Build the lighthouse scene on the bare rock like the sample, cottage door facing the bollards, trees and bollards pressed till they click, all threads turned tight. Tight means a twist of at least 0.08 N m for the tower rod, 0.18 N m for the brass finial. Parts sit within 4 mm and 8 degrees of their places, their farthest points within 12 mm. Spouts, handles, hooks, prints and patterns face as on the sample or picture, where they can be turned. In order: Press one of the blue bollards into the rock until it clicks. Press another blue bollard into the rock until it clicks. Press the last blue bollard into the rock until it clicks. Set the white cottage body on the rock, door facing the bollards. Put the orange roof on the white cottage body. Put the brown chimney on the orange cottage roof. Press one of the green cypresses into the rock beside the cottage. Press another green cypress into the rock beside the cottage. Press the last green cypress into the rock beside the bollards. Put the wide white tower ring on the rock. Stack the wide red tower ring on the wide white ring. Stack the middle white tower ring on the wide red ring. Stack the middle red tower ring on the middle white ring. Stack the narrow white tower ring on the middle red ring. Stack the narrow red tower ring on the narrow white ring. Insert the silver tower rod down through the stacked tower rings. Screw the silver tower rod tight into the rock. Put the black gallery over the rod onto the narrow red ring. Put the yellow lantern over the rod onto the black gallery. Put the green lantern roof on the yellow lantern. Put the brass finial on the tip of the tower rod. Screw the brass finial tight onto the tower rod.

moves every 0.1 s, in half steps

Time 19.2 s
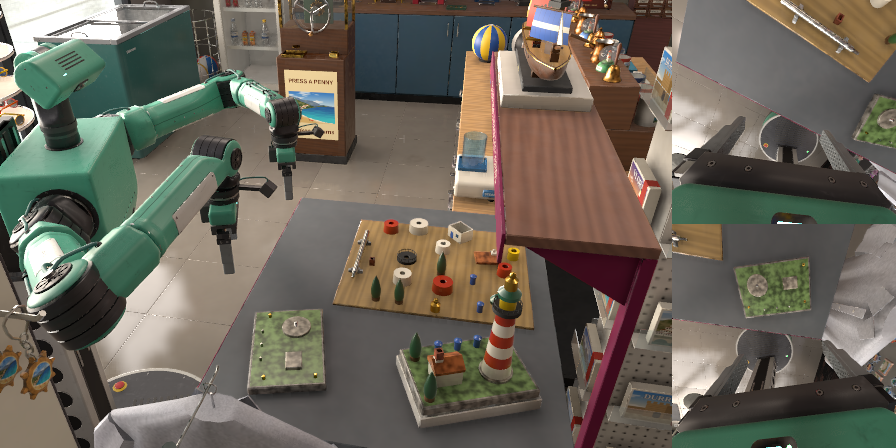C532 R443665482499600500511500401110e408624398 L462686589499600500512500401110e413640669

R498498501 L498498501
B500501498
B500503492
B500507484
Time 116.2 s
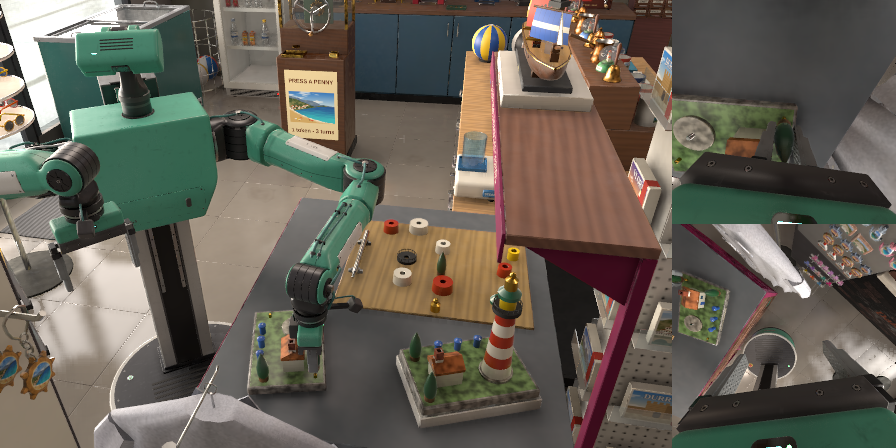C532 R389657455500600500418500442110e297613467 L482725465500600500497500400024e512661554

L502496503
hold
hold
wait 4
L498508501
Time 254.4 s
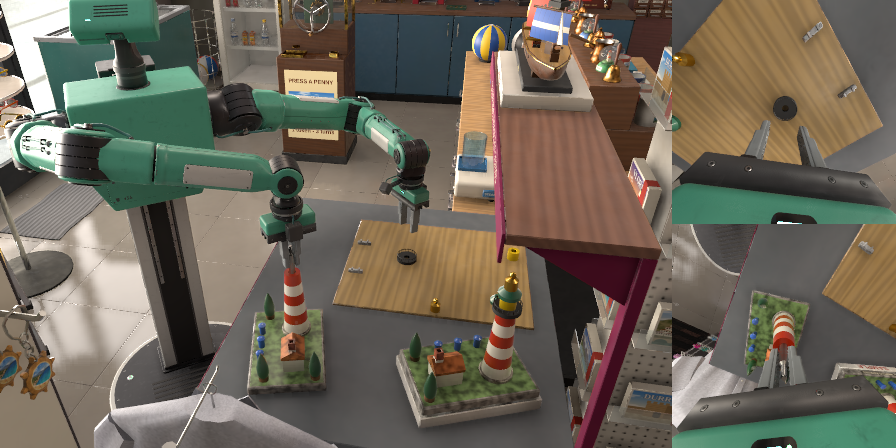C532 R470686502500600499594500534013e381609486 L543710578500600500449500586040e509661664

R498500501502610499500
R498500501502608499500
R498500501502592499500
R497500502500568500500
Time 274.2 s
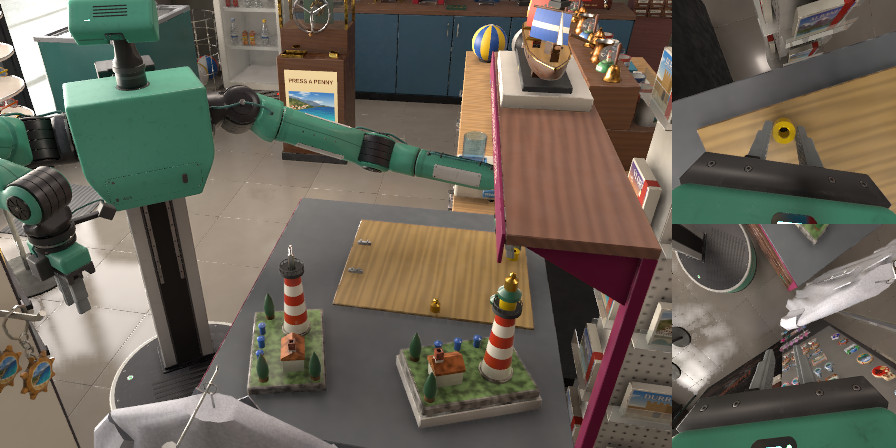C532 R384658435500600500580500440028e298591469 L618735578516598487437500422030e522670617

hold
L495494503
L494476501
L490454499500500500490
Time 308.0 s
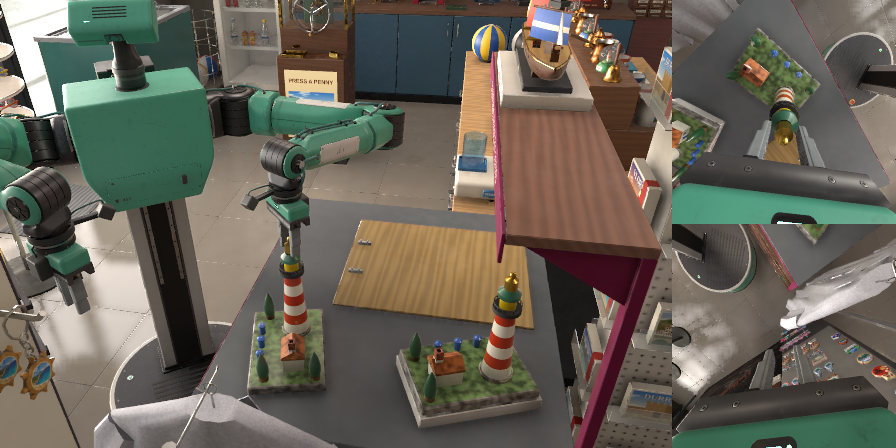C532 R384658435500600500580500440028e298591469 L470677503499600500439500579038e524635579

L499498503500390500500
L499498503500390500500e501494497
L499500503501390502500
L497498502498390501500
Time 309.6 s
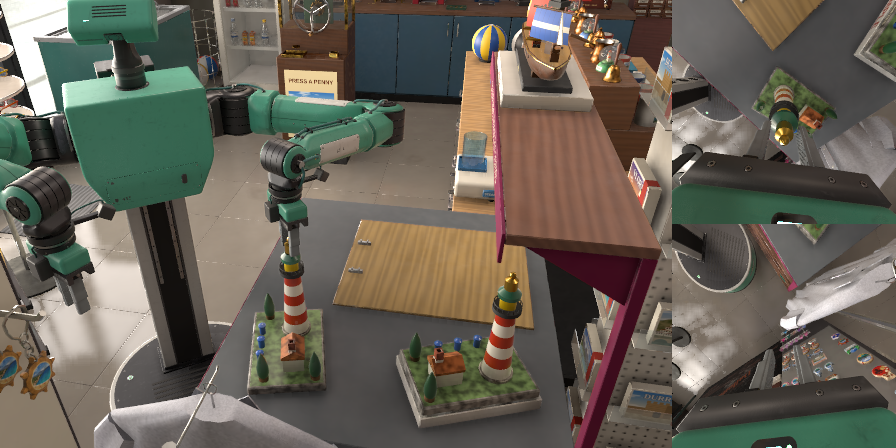C532 R384658435500600500580500440028e298591469 L470677503499600500546500411038e524633579

hold
L498498501
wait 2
L498496501
L498494501499500498462
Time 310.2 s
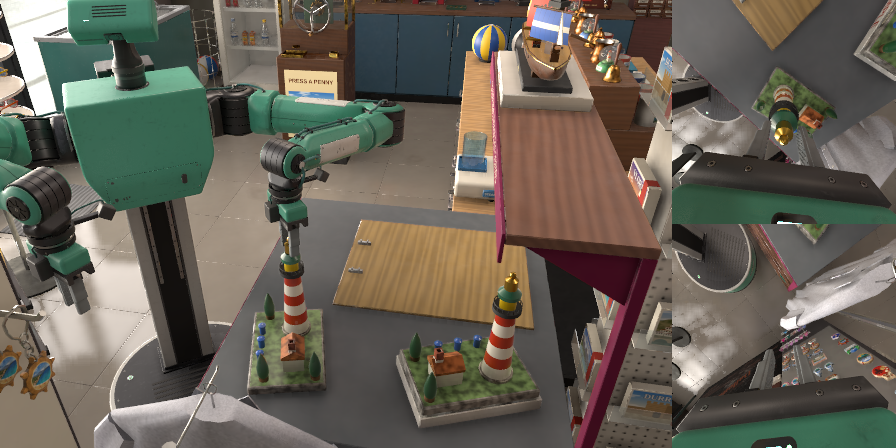C532 R384658435500600500580500440028e298591469 L470677503499600500546500411037e524633579

hold
hold
hold
L499498503500506500500
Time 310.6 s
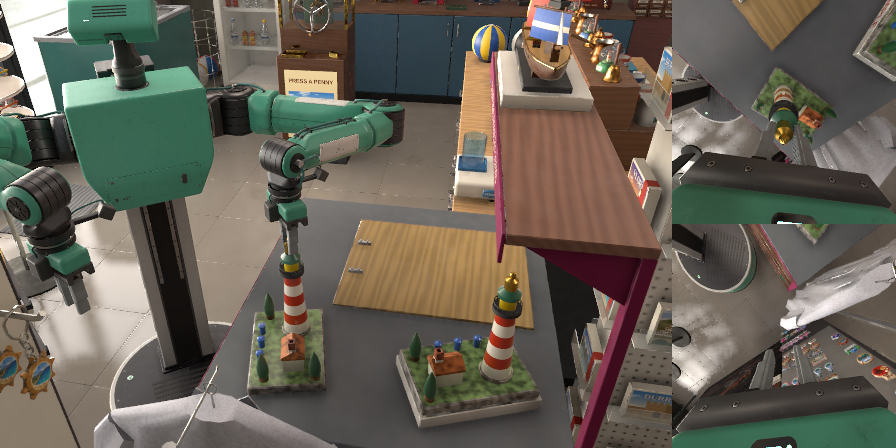C532 R384658435500600500580500440028e298591469 L470676503500600500545500411024e524633578

L499498503500542500500
L498498501500582500500
L498498501500602500500e497498495
L498498501499606498500
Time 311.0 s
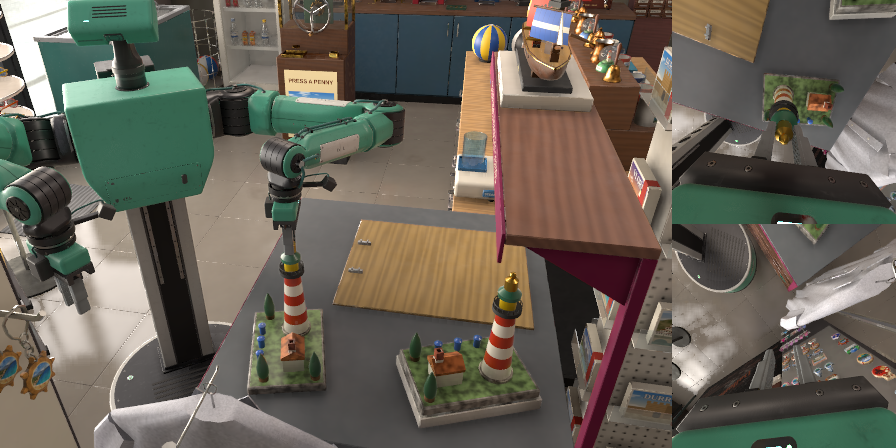C532 R384658435500600500580500440028e298591469 L470676503499600500487500401024e524633579

L499498503499606498500
L498498501499604498500
L498498501499604498500
L498498501499606498500e500502496
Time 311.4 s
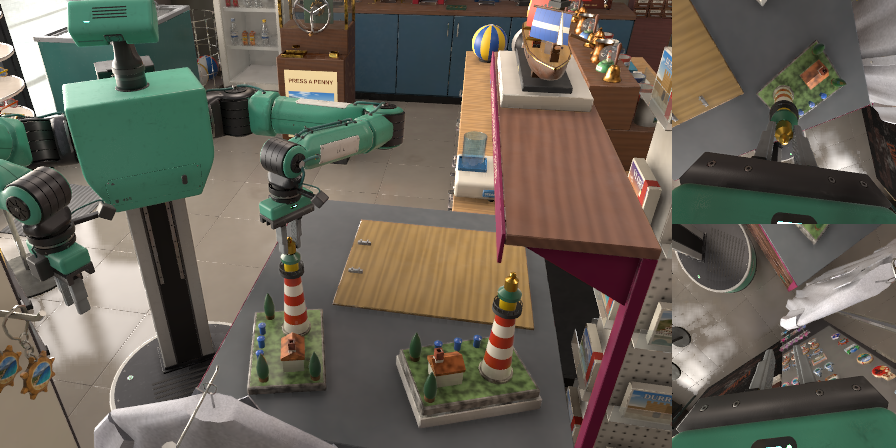C532 R384658435500600500580500440028e298591469 L470676503499600500421499438024e524634578

L498498501499606498500
L498498501499606498500
L498498501499606498500e500500496
L498498501499606498500
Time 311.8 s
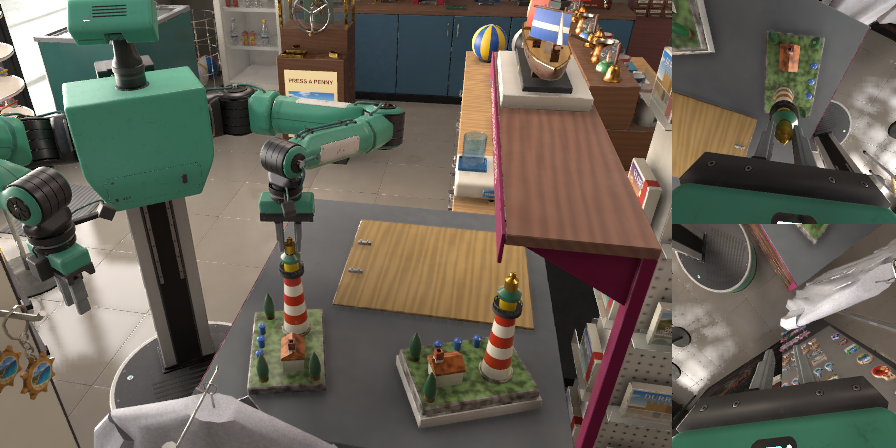C532 R384658435500600500580500440028e298591469 L470676503499600500401499512024e524635578

L498498501499604498500
L498498501499604498500
L498498501499606498500e501498497
L498498501499606498500
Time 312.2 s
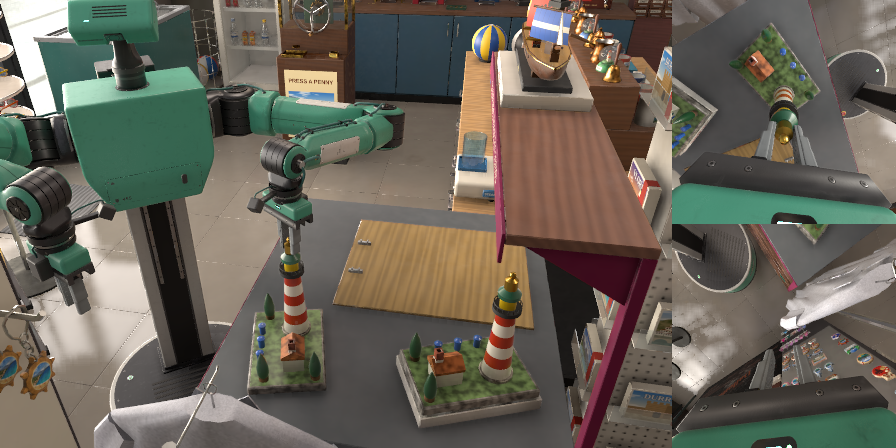C532 R384658435500600500580500440028e298591469 L470677503499600500439499579024e524635578

L498498501499606498500
L498498501497606499500
L498498501497606499500e499502498
L498498501497604499500
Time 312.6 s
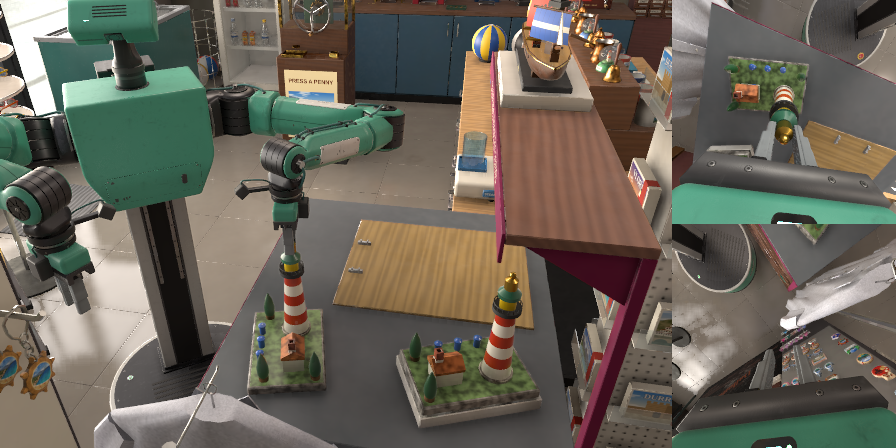C532 R384658435500600500580500440028e298591469 L470677503499600501512500599024e524636578

L498498501497604499500
L498498501497606499500
L498498501497606499500e498500497
L498498501497606499500
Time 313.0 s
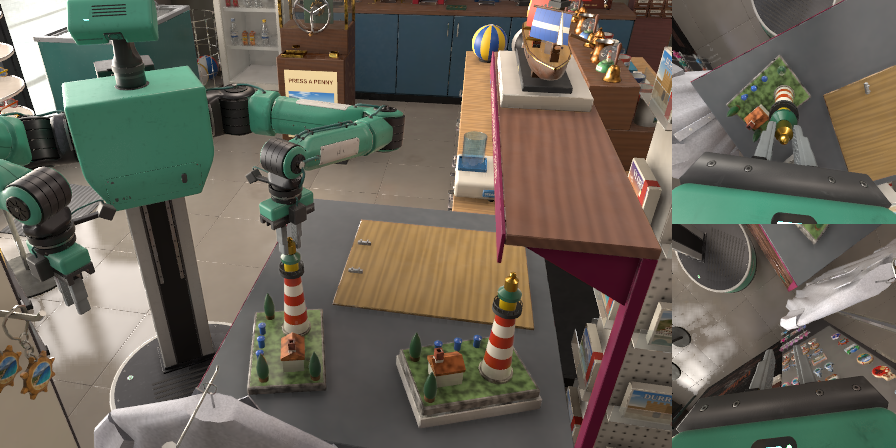C532 R384658435500600500580500440028e298590469 L470677503499600500579500562024e524636578

L498498501497606499500
L498498501497604499500
L498498501499604498500e501496497
L498498501499598498500
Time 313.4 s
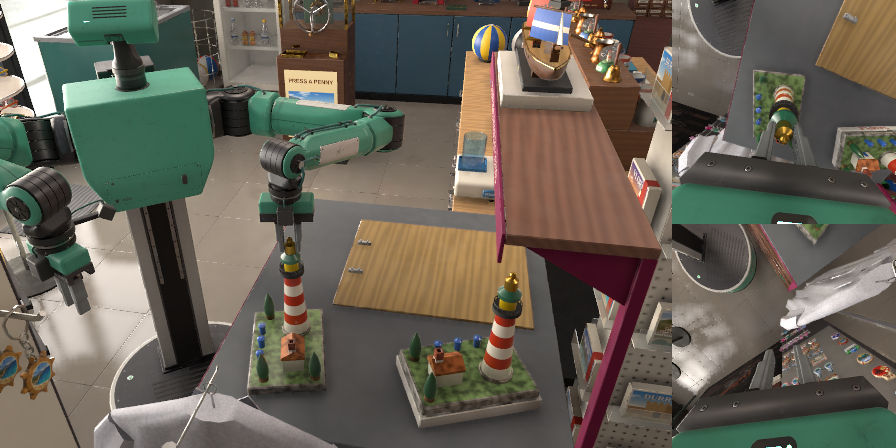C532 R384658435500600500580500440028e298591469 L470677503499600500599501489024e524636578

L499498503499562498500
L499498503499524498500
hold
hold
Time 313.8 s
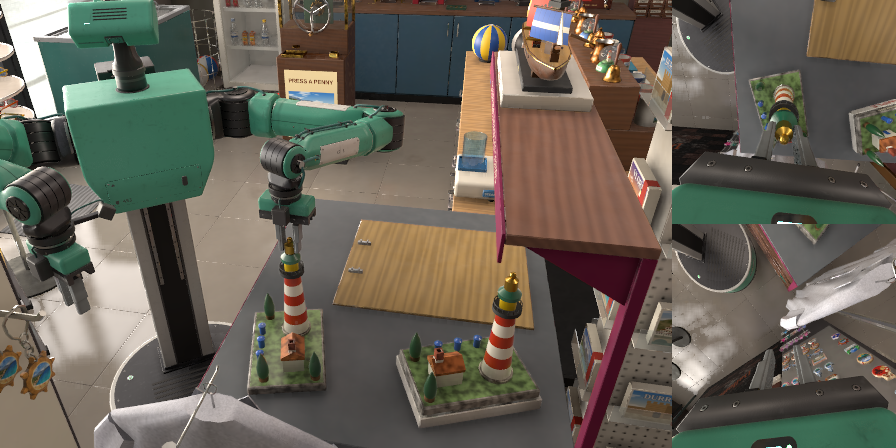C532 R384658435500600500580500440028e298592469 L470677503499600500596501470024e524636578

L498498501500498500514
hold
L498498501499500498500
hold
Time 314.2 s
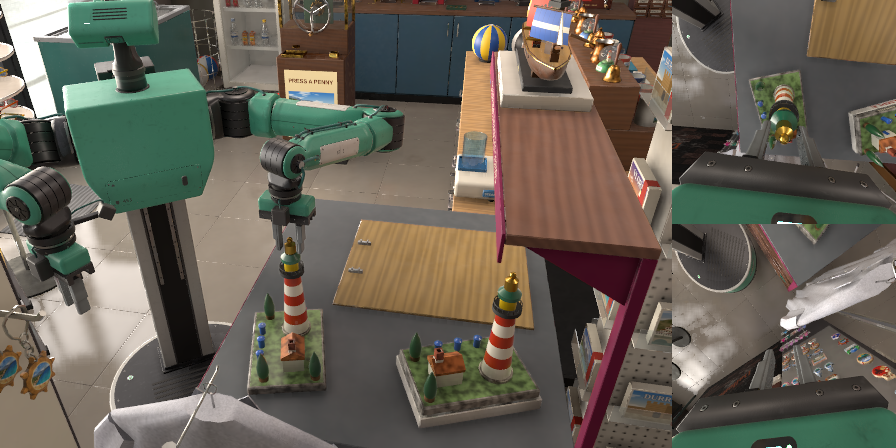C532 R384658435500600500580500440028e298592469 L470677503499600500596500471038e524636578

L499498503500494500500
L499498503500456500500
L499498503498416501500
L498500501498398501500
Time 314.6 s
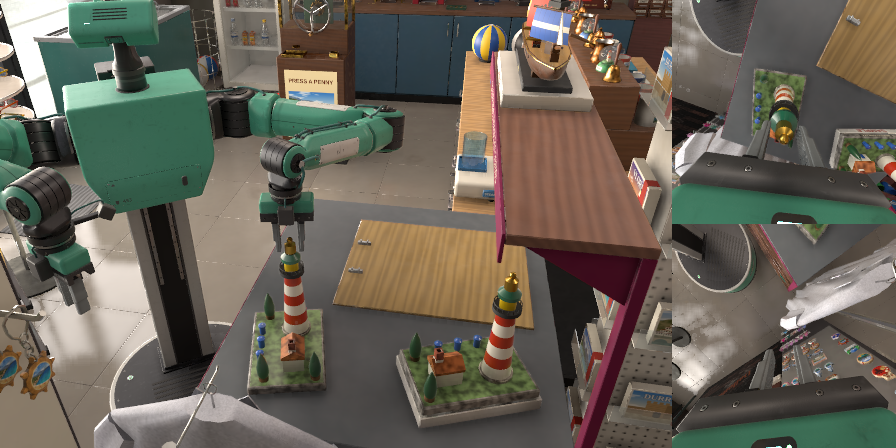C532 R384658435500600500580500440028e298592469 L470677503499600499599501512038e524637578

L498500501500396500500e501496497
L498498501500396500500
L498496501500394500500
L499498503501394502500
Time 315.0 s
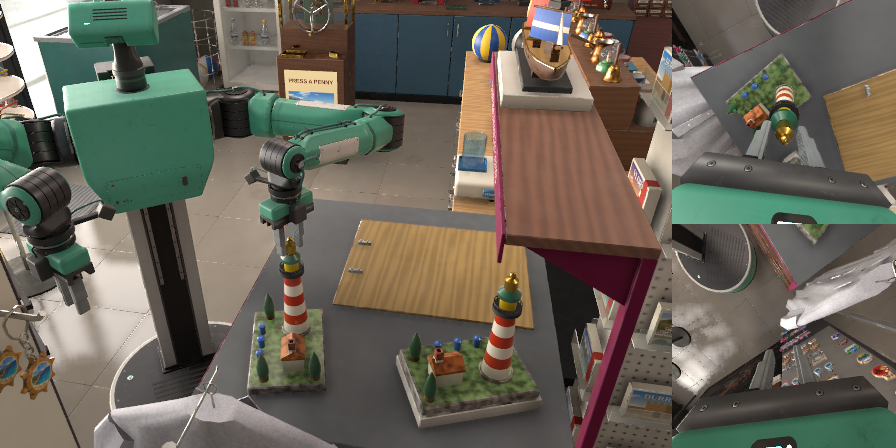C532 R384658435500600500580500440028e298592469 L470677503500600500562500578038e524636578

L499498503499394503500e501496497
L499498503500396500500
L497498502500396500500
Re505506497 L497500502500394500500e498496497
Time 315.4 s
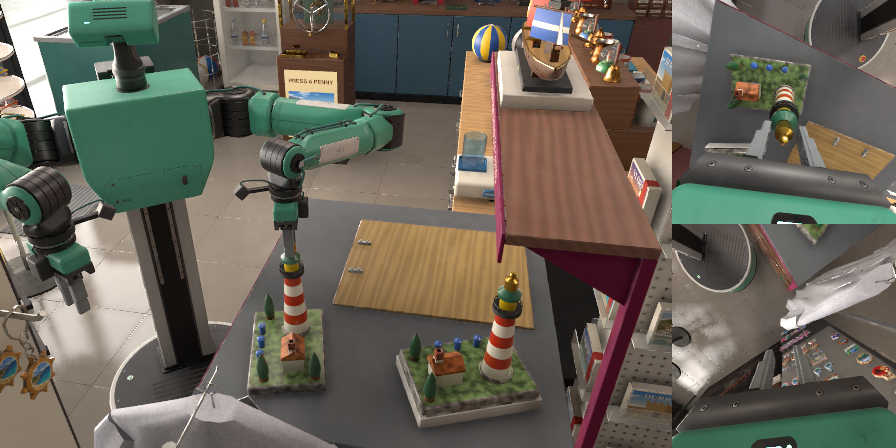C532 R384658435500600500580500440028e298591469 L470677503499600500489500599038e524636578

L498498501500394500500
L499498503498394501500
L499498503499396503500
L499498503501396502500e498494497
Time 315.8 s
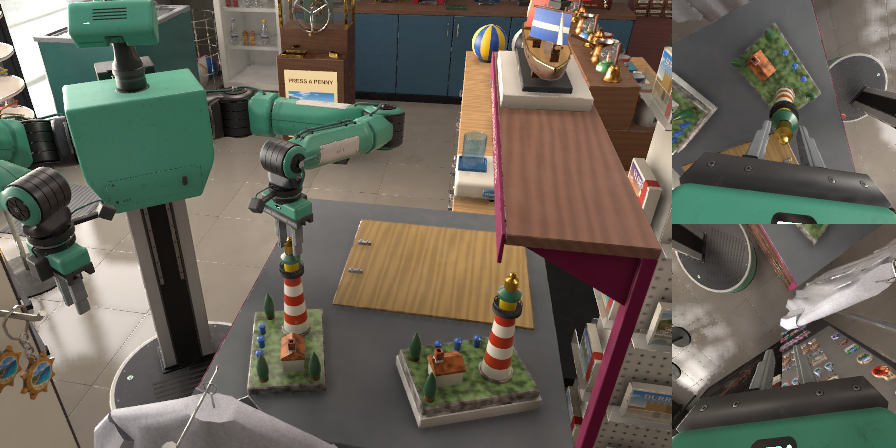C532 R384658435500600500580500440028e298592469 L470677503499600499422500563038e524635579

L498498501501394502500
L498498501500394500500
L498498501500394500500
L498498501500396500500e501498497
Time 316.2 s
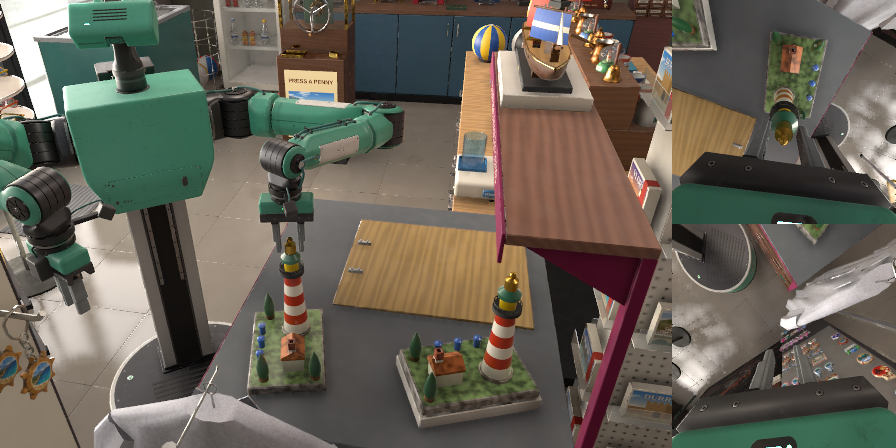C532 R384658435500600500580500440028e298592469 L470677503500600500401500489038e524634578

L499498503498396501500
L498498504498394501500e498492501
L499500503501394502500
L498496501501394502500
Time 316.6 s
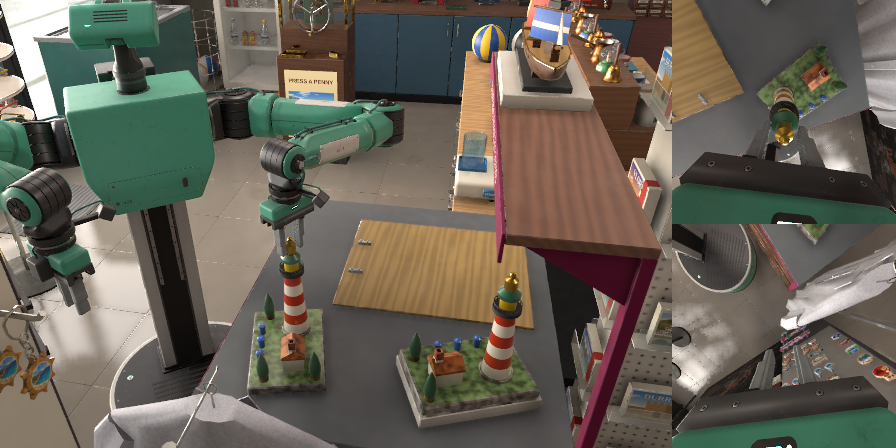C532 R384658435500600500580500440028e298593469 L470677503499600500438500422038e524633579

L498496501498396501500
L498500504498396501500
L499498503500394500500e501494497
L498498501501394502500
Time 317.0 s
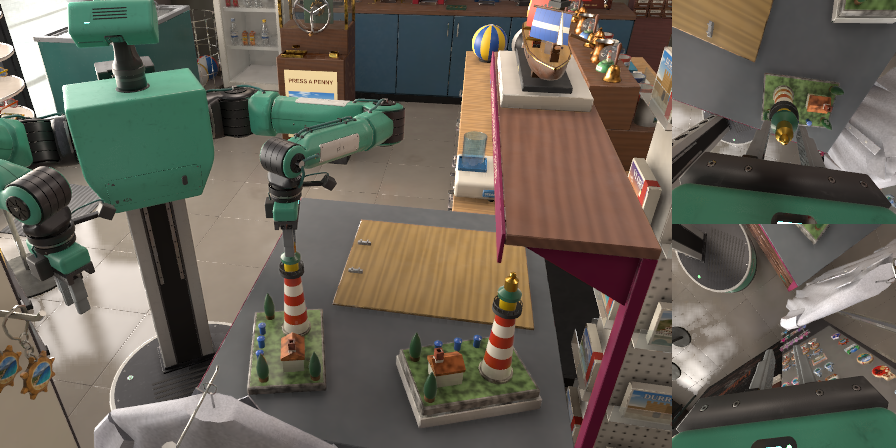C532 R384657435500600500580500440028e298591469 L470676503500600500511500401038e524633579

L497500499499402503500
L498502501500438500500
hold
L499496503500496500500
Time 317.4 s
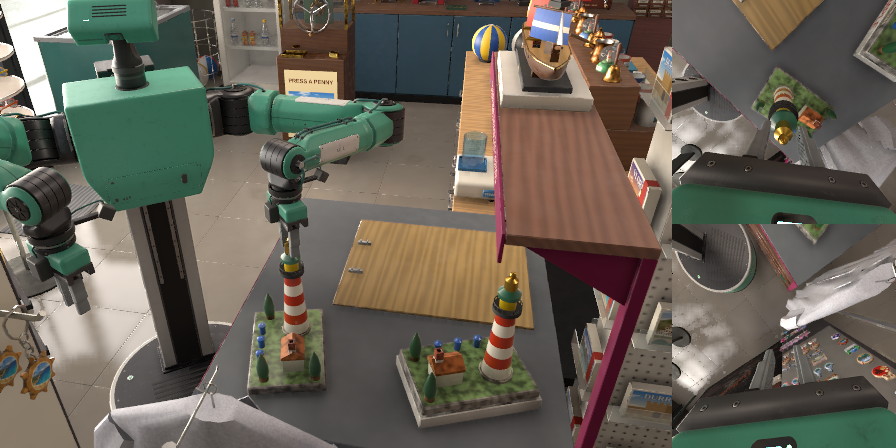C532 R384658434500600500580500440028e298591469 L470677503500600500547500411038e524632579

L498496504500500500462
hold
hold
hold
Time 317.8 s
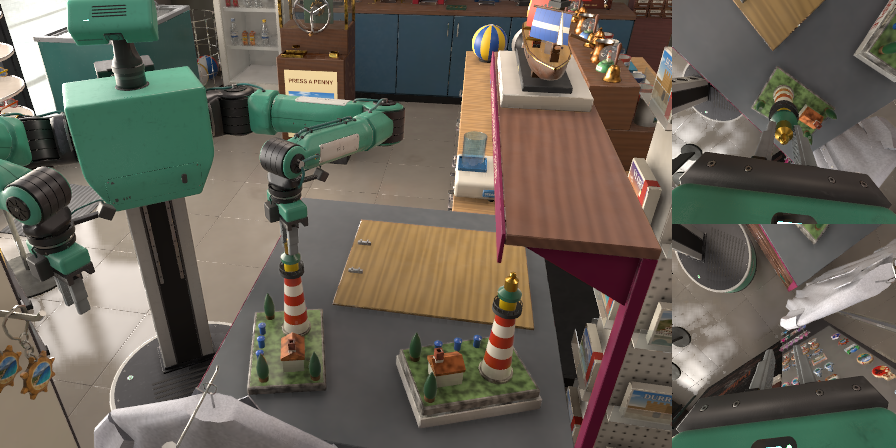C532 R384658435500600500580500440028e298591469 L470677503499600500547500412024e524632579

L498498501498508501500
L498500501500544500500e499494498
L498500501499582498500
L499500503499602498500
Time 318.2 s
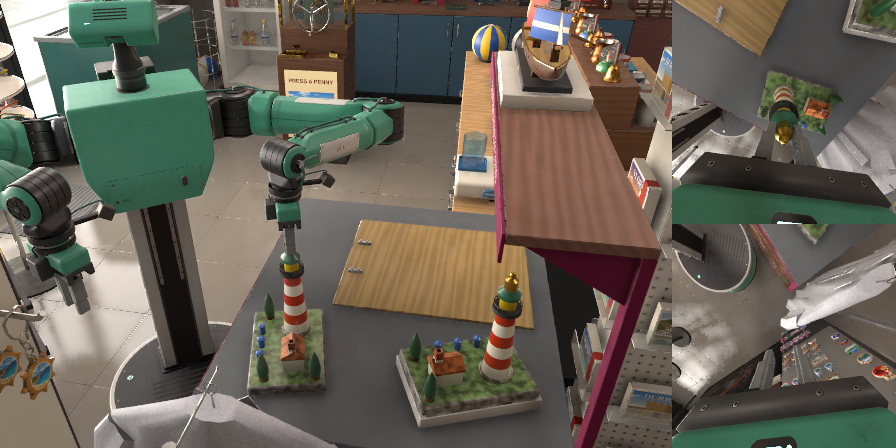C532 R384658435500600500580500440028e298592469 L470677503499600500508500400024e524632579

L498500501499606498500
L498500501499606498500
L498500501499604498500e498500497
Re506500499 L498500501499604498500
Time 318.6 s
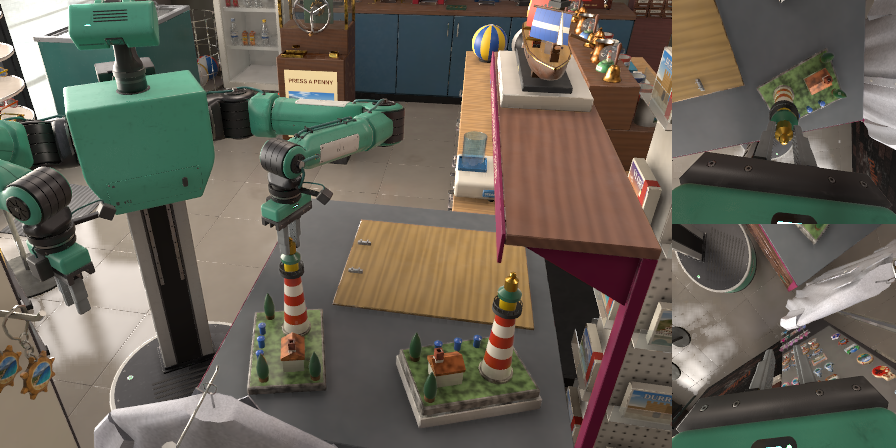C532 R384658435500600500580500440028e298592469 L470677503500600500435500424024e524633579

L498500501499606498500e501508497
Re505496497 L498500501499606498500
L498500501500606500500e500510496
Re506506499 L498500501500606500500
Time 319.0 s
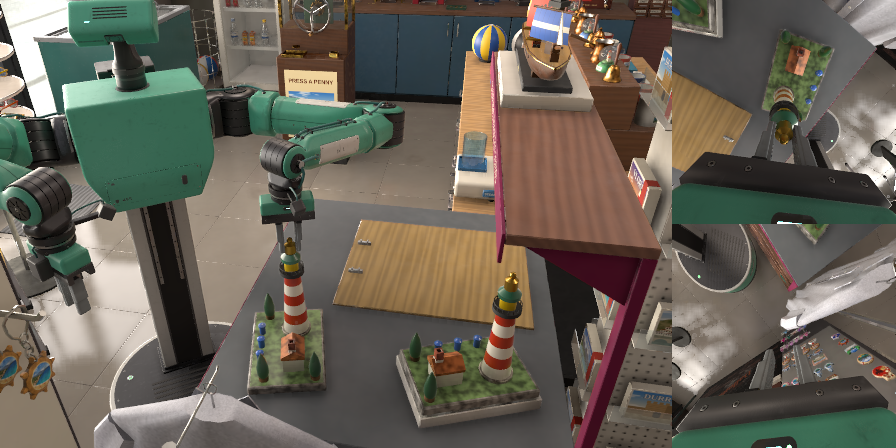C532 R384658435500600500580500440028e298591469 L470677503499600500400499493024e524634578

L498500501499606498500e499498498
L498500501499604498500
L498500501499604498500
L498500501499606498500
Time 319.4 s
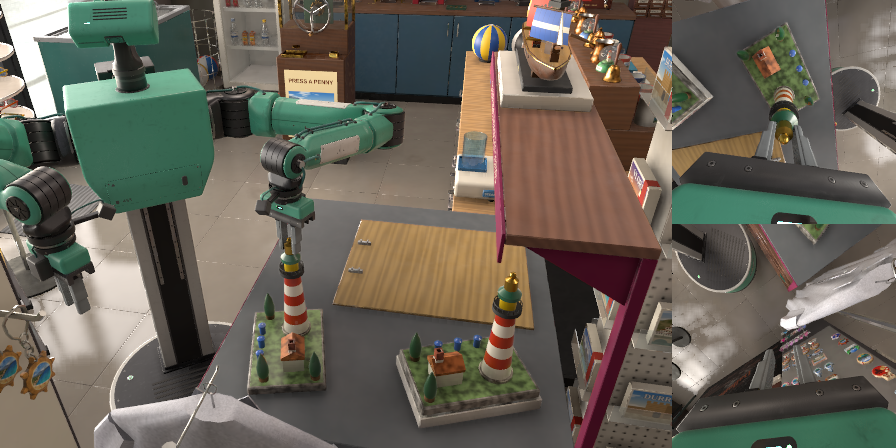C532 R384658435500600500580500440028e298591469 L470677503499600500424499565024e524635579

L498500501499606498500
L498500501499606498500e498502497
L498500501499606498500
L498500501498604497500
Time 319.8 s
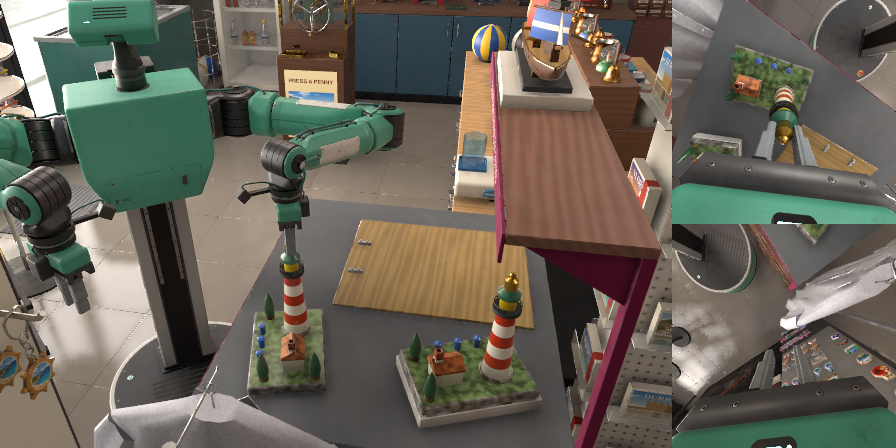C532 R384658435500600500580500440028e298591469 L470677503499600500492500600024e524635578

L498500501498604497500e500502496
L498500501499606498500
L498500501499606498500
L498500501497606499500
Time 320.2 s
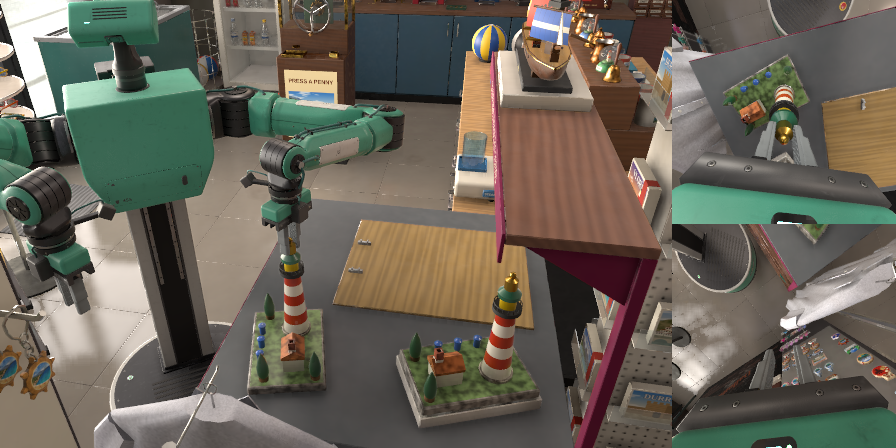C532 R384658435500600500580500440028e298591469 L470677503500600500565500576024e524636578

L498500501497606499500e502500499
L498500501500606500500
L498500501500604500500
L498500501500604500500
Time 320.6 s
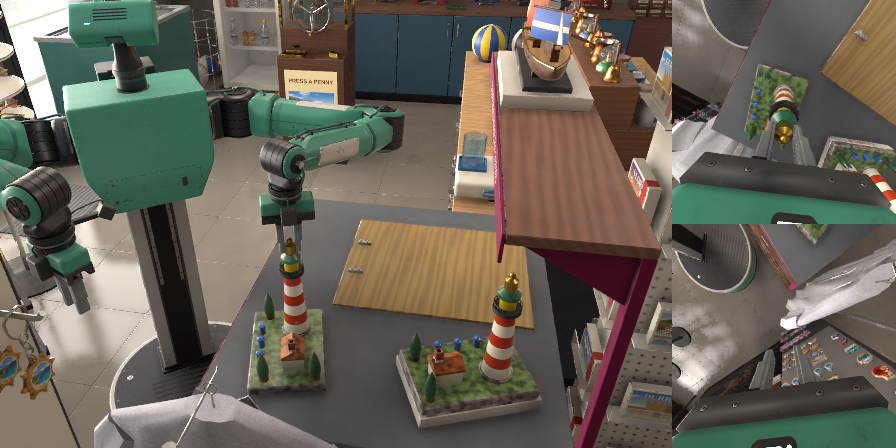C532 R384658435500600500580500440028e298591469 L470677503499600500600501508024e524636578

L499500503499598498500e498502497
L499500503499562498500
L498500501500522500500
L498500501500504500500
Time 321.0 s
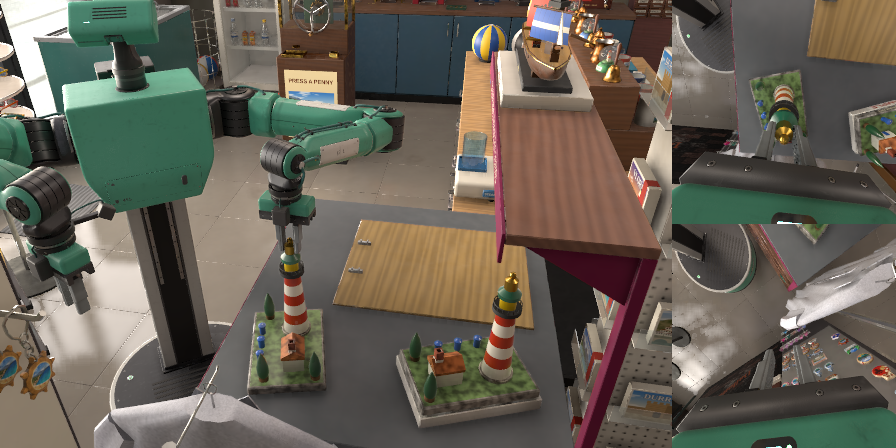C532 R384658435500600500580500440028e298591469 L470677503499600500596501471024e524637578

hold
L499500503500500500514
hold
hold
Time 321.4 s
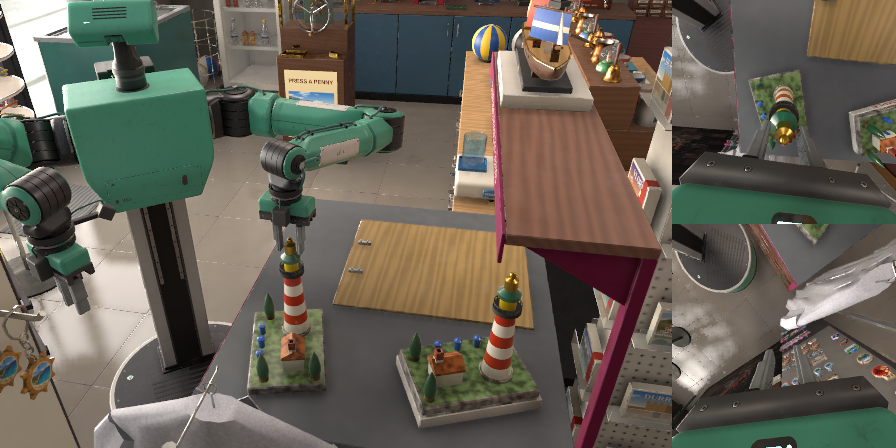C532 R384658434500600500580500440028e298591469 L470677503499600500596501471038e524637578

hold
L498496501499492498500
L498496501500456500500
L498498501500416500500
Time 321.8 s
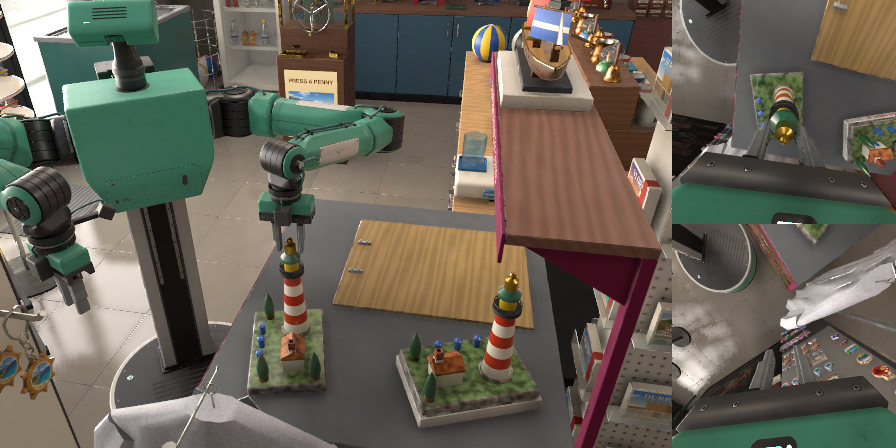C532 R384658435500600500580500440028e298591469 L470677503499600500600501492038e524637578

L499500503498398501500e499496498
L499498503498396501500
L499496503501394502500
L498498501501394502500
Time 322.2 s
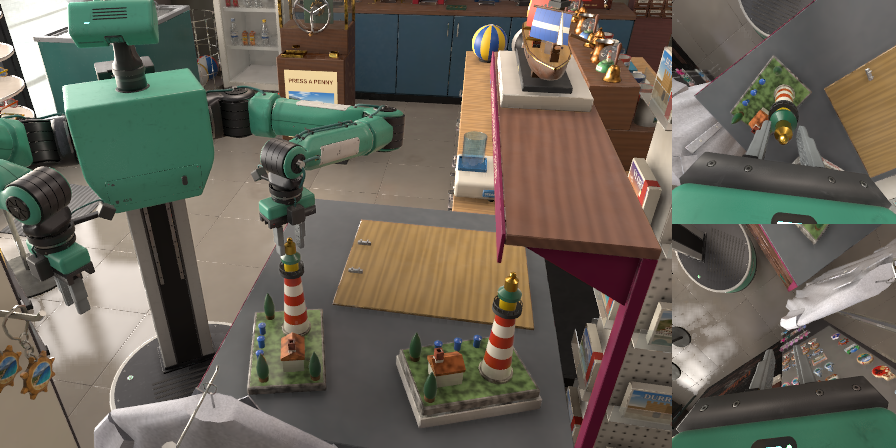C532 R384658435500600500580500440028e298591469 L470677503499600500576501565038e524636578

L498500501500396500500e500496496
L498500501500396500500
L497498502500394500500
L497498502500394500500e501498497
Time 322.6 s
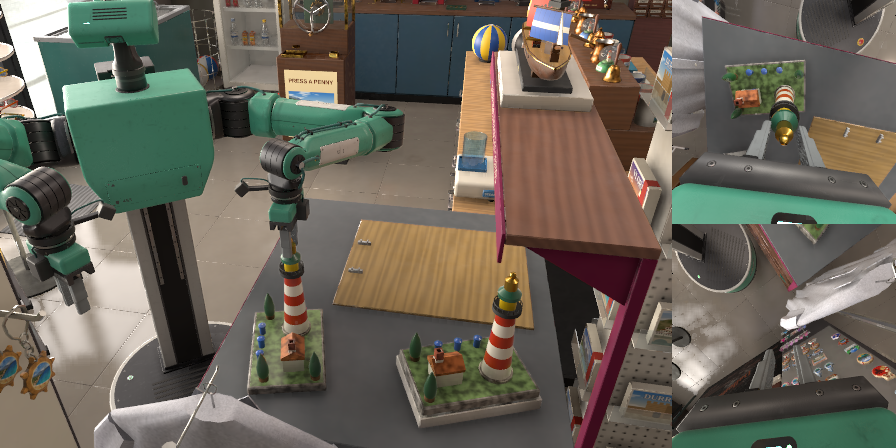C532 R384658435500600500580500440028e298591469 L470677503500600500508500600038e524636578

L499498503498394501500
L499498503498394501500
Re506504499 L499498503501396502500e498496497
L498498501501396502500
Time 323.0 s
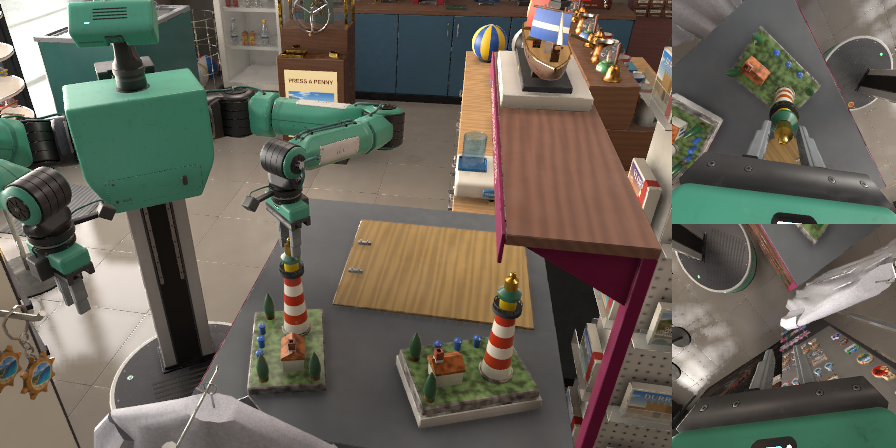C532 R384658435500600500580500440028e298591469 L470677503499600500436500576038e524635579

L498498501500394500500
L498498501500394500500
L499498503501396502500e499494498
L499498503499396503500
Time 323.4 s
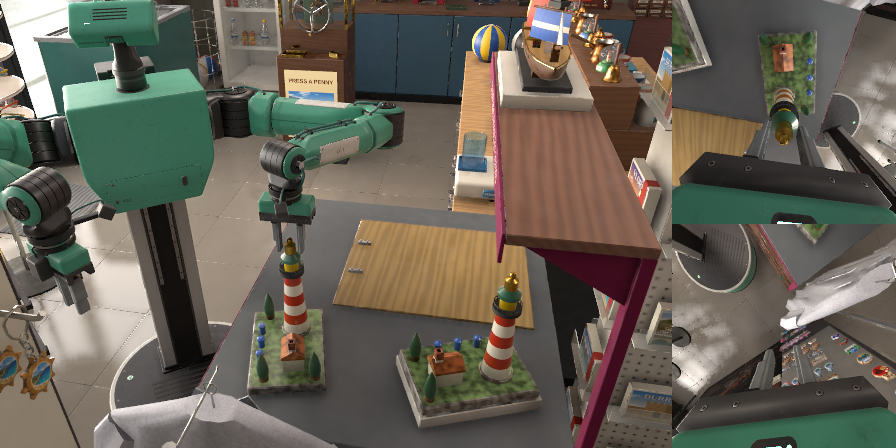C532 R384658435500600500580500440028e298591470 L470677503499600500400499509038e524634578

L499498503498394501500
L497498502500394500500
L497498502501396502500e498492497
L498498501501396502500
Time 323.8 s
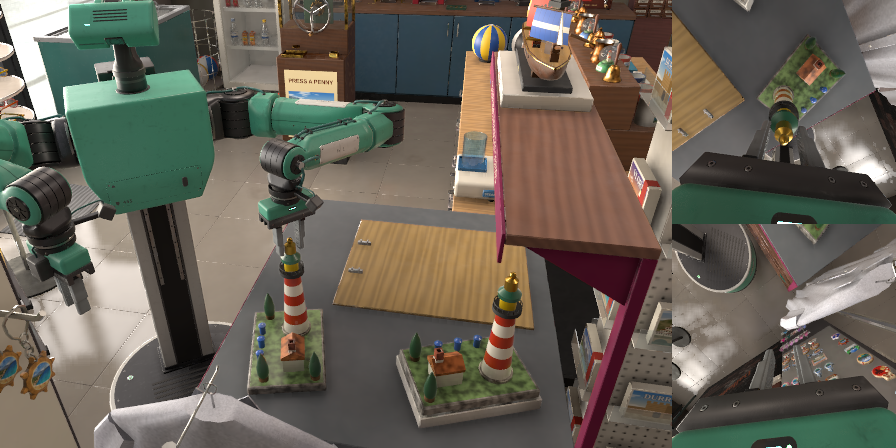C532 R384658435500600500580500440028e298592470 L470677503499600500423499436038e524633579

L500496500500394500500
L498496501498394501500
L498500504498394501500
L499500503500396500500
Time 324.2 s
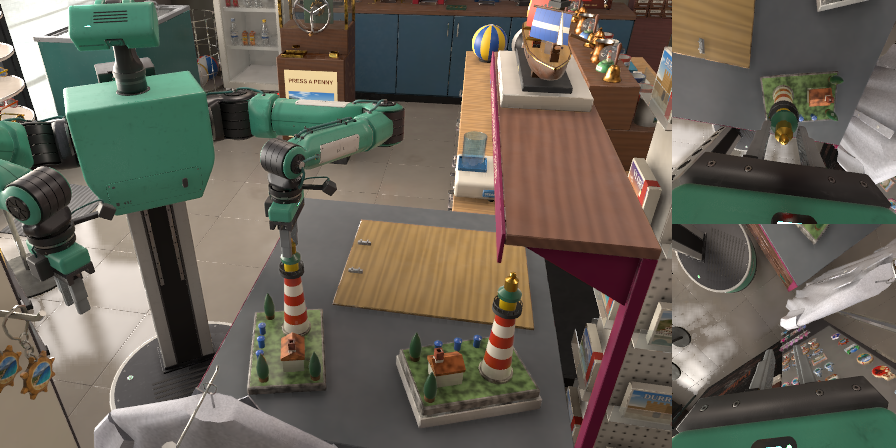C532 R384658435500600500580500440028e298592470 L470677503499600499492499400038e524633579

L498498501500396500500e500492496
Re505500493 L498498501500402500500
L499500503498438501500
hold
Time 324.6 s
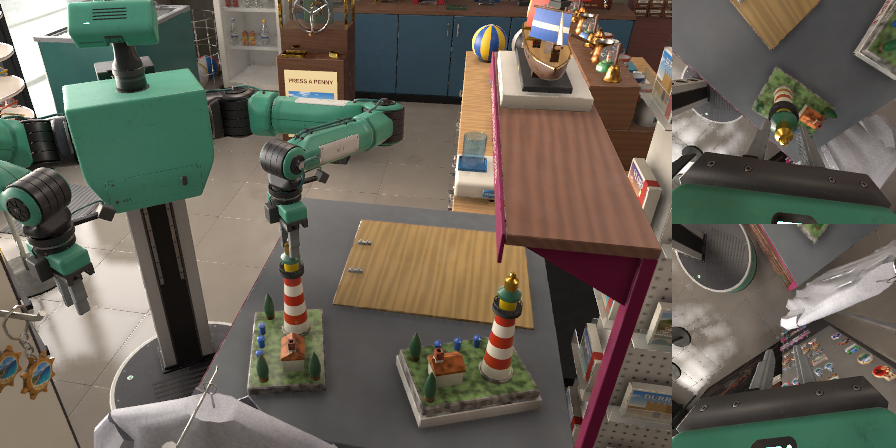C532 R384658434500600500580500440028e298592469 L470677503500600499546500411038e524633579

L498496501500496500500
L497496502500500500462
hold
L499498503
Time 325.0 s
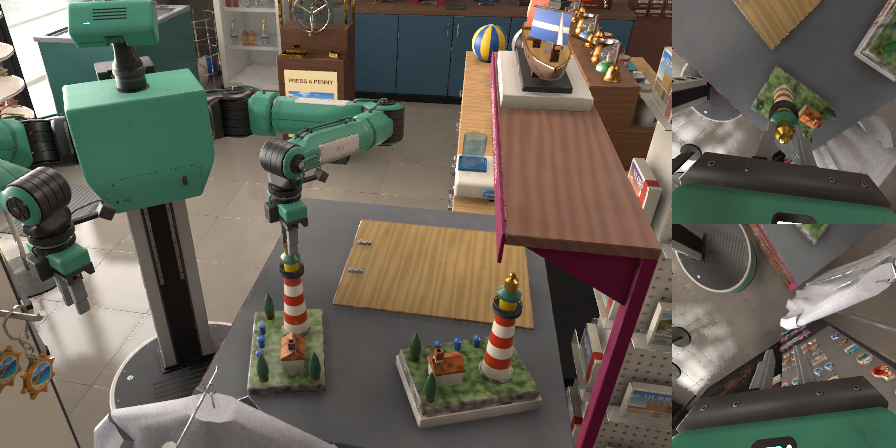C532 R384658435500600500580500440028e298592469 L470677503499600499546500411024e524632579

hold
L499500503500508500500
L499500503500544500500
L498500501502582499500e500502496
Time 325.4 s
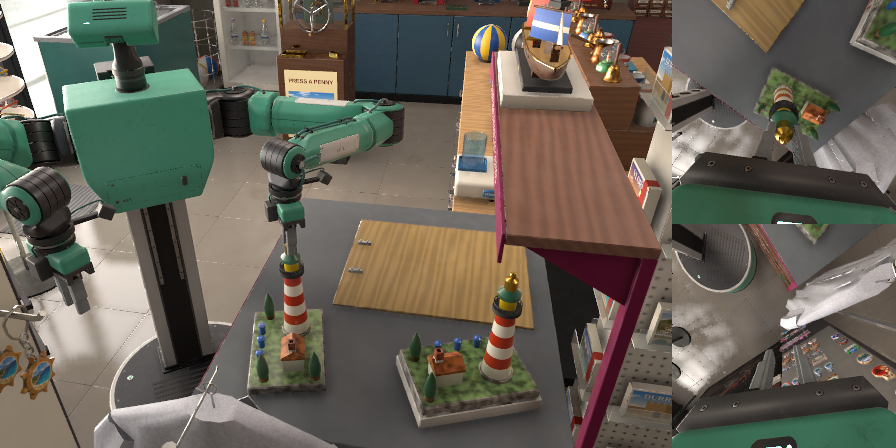C532 R384658435500600500580500440028e298592469 L470677503499600499526500403023e524633579

L498500501501600497500
L499500503499604498500
L501500502499606498500e498502497
L500500500499606498500
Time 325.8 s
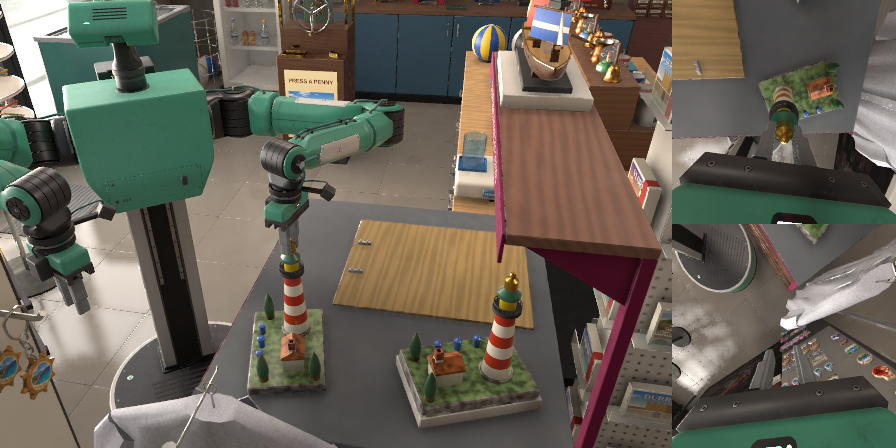C532 R384658435500600500580500440028e298592469 L470677503499600500451499413023e524633579

L500500500499606498500
L500500500499606498500
L500500500499604498500e500502496
Re506500499 L498500501498604497500
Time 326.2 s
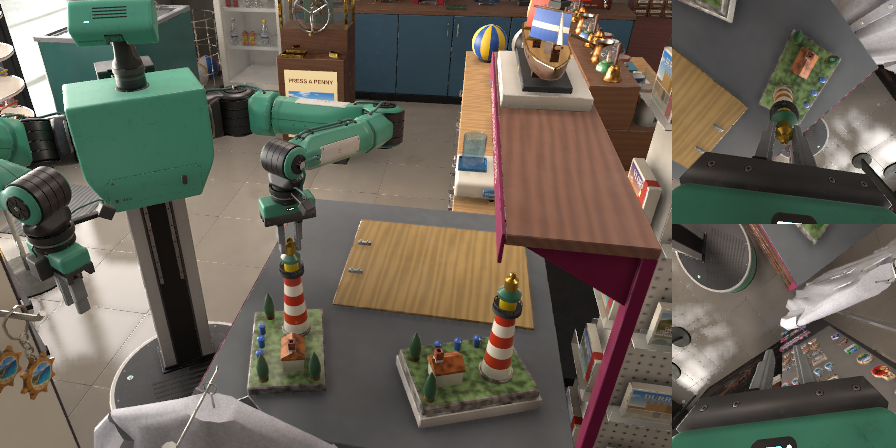C532 R384658435500600500580500440028e298591469 L470677503499600500404499473023e524634579

L498500501498606497500e501502497
Re506508499 L500500500499606498500
L500500500499604498500e499498498
L498500501499606498500
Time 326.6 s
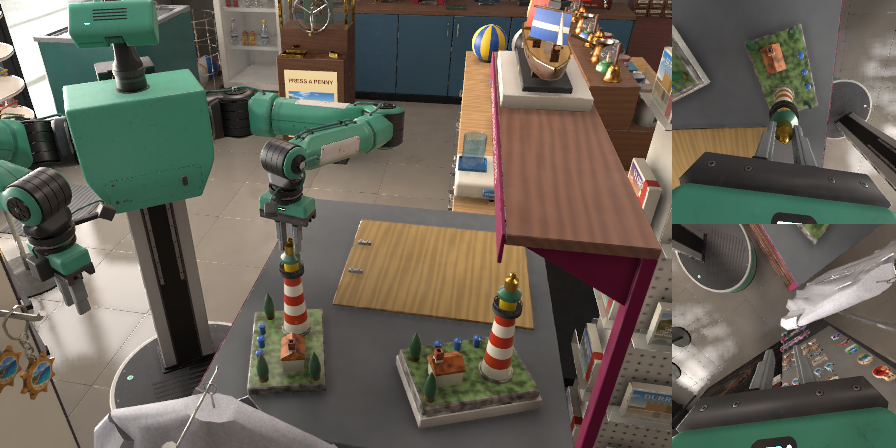C532 R384658435500600500580500440028e298592469 L470677503499600500413499549023e524635579

L498500501499606498500
L498500501499606498500
L498500501499606498500e500504496
L498500501499606498500
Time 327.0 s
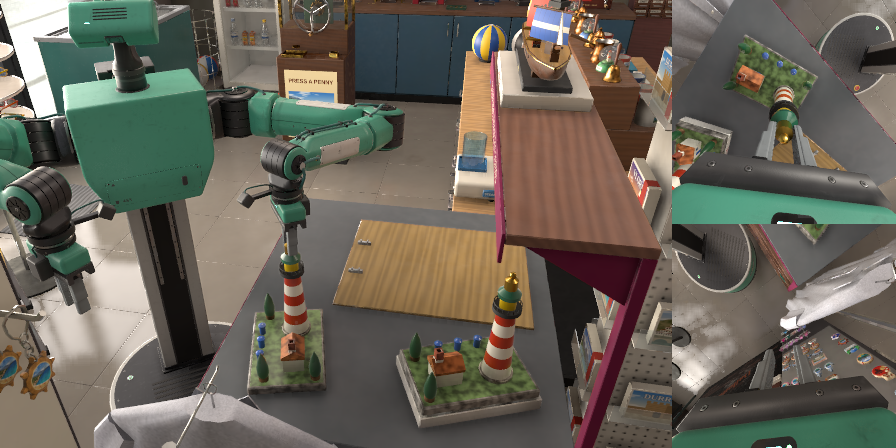C532 R384658435500600500580500440028e298591469 L470677503499600500473499596023e524635578

L498500501497604499500
L498500501497604499500e500502496
L498500501497606499500
L498500501497606499500
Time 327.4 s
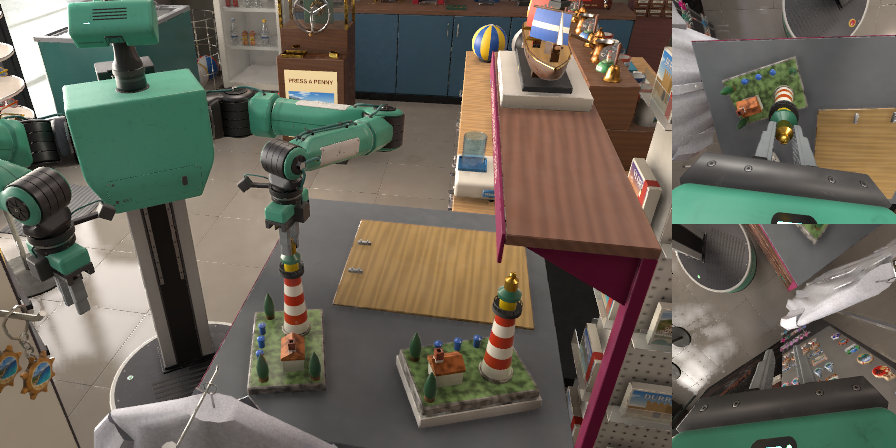C532 R384658435500600500580500440028e298591469 L470677503499600501549500587023e524636578

L498500501497606499500e501500497
L498500501497606499500
L498500501497604499500
L498500501497604499500
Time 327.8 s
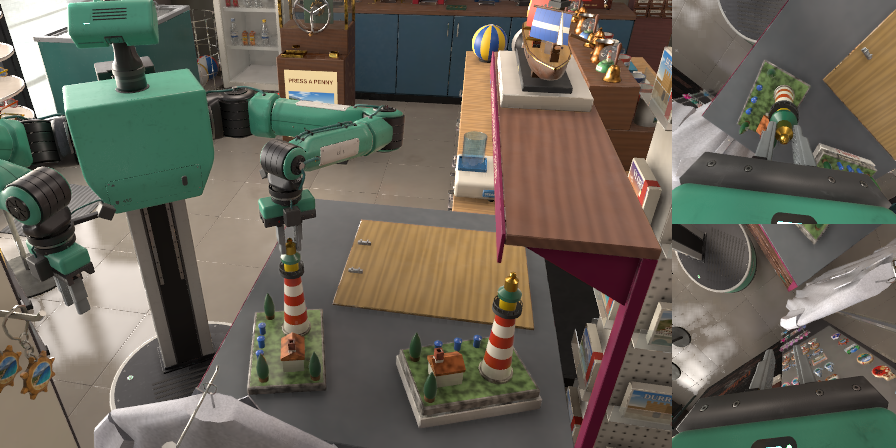C532 R384658435500600500580500440028e298591469 L470677503499600500596501528023e524636578

L498500501497606499500
L498500501497600499500e499500498
L499500503497562499500
hold
